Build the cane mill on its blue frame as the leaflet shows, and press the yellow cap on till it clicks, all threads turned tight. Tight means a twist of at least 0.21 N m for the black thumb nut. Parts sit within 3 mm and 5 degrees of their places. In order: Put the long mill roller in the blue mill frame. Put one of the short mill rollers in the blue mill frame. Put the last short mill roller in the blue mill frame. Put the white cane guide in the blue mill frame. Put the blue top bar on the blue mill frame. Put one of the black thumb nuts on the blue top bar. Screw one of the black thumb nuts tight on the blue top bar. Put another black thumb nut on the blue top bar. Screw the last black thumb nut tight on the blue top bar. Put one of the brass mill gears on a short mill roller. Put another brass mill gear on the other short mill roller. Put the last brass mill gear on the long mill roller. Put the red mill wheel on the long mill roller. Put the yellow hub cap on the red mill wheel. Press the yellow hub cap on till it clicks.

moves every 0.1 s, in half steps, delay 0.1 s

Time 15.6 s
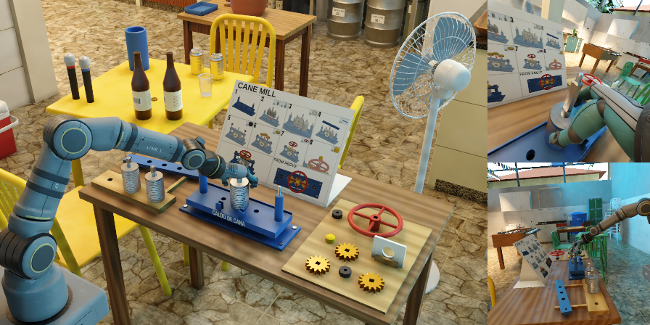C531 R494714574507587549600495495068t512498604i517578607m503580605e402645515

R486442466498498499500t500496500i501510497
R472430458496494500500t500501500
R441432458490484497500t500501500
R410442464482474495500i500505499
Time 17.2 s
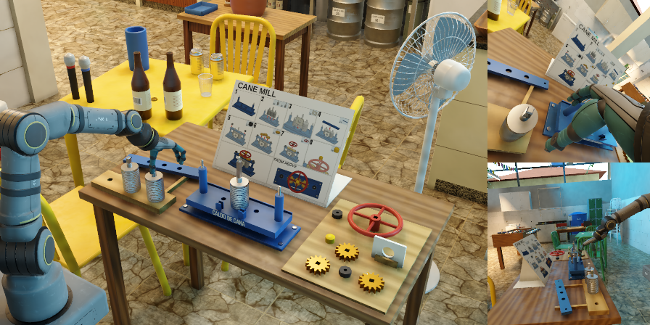C531 R439709589499600507579497562075t513495605i518583605m504583605e383636505

R446538539486478497500
R466534525492486498500
R483524511
hold
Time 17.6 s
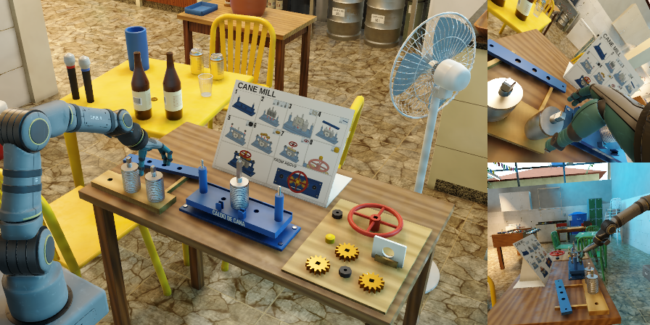C531 R432715595500600500572500570076t513495605i518583605m504583605e382637510

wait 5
R502500501
R504500500
hold
hold
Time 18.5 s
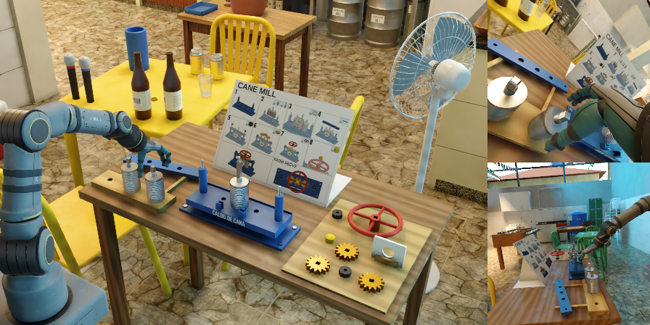C531 R431715595500600500572500570076t513495605i518583605m504583605e382638510

hold
hold
R500518500t500505500i500494500m500494500
R499534502500498500500
R499548502i500495500
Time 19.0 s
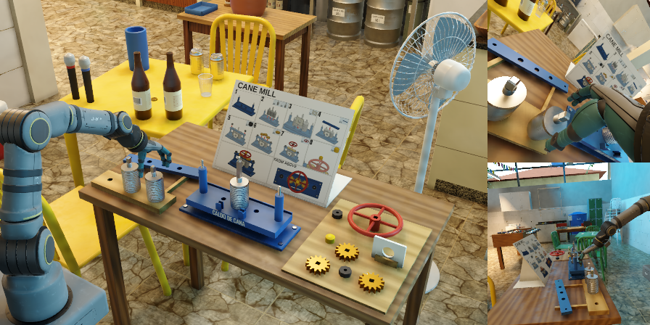C531 R432716595500600500572500570070t513497605i518580605m504580605e382638511

R501546503t500504500i500495500m500495500
R502532501t500504500i500495500m500495500
Rt500504500i500495500m500495500
Rt500504500i500495500m500495500
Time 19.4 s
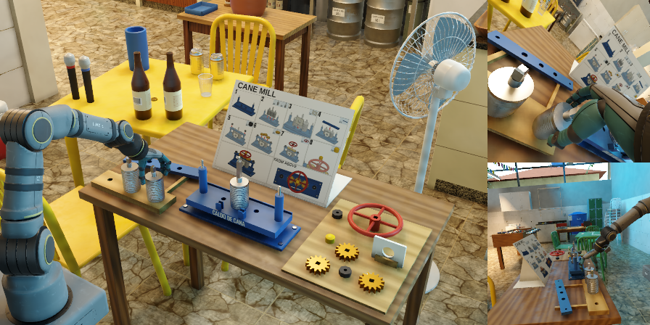C531 R431723595500600500571500570059t513502605i518574605m504574605e382639514

Rt500504500i500495500m500495500
Rt500504500i500495500m500495500
Rt500504500i500495500m500495500
Rt500501500i500499500m499500500
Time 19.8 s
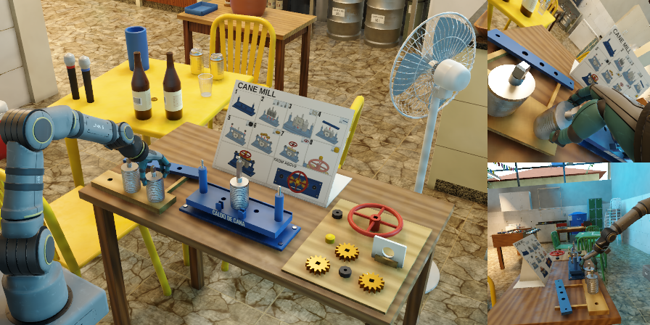C531 R431723595500600500571500570049t513507605i518569605m503569605e382639514

Rt501514499i500491499m500496499
Rt502528495i500482497m500492498
Rt503537491i499476495m500488497
hold
Rt503537490i499474494m501485497
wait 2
Rm500486497
hold
R501492498
R501474498
R501452498
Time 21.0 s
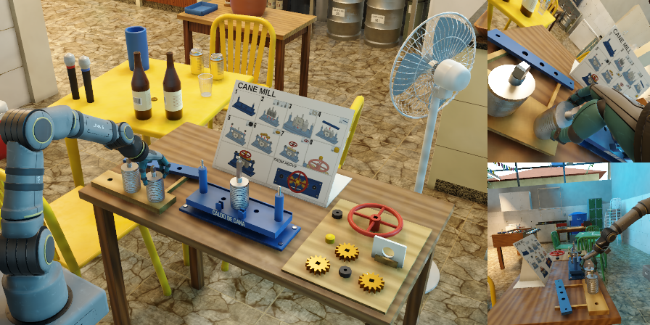C531 R431723595500600500571500570047t512508605i519568605m503568605e382639513

R502424501
R515416492500498500500
R542418479500494500500
R571432463500490500500
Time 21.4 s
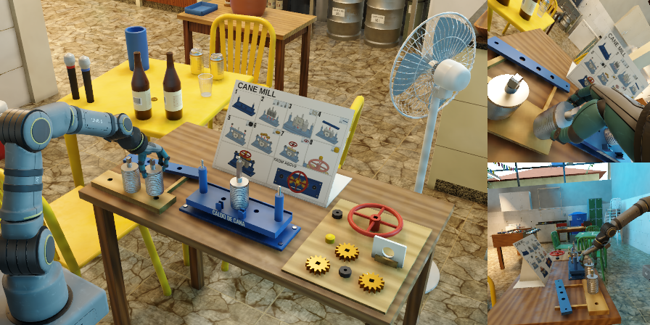C531 R432714595500600500571500571047t513508605i519567605m503567605e383637509

R596444451502486501500
R611454443500484500500
R619460441500484500500
R622464444501484498500
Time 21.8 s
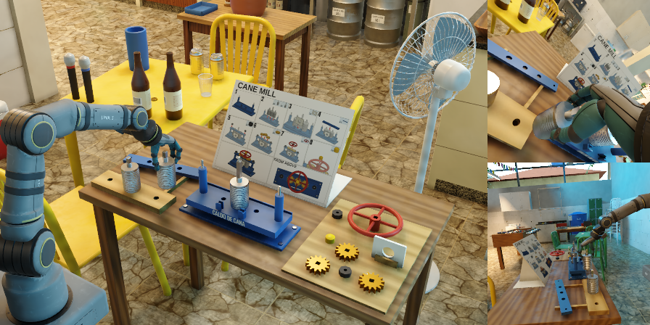C531 R446706587500600500565500576047t513508605i518567605m503567605e388636504

R626468449501484498500
R627478465501484498500
R625490489501484498500
R610508510500486500500
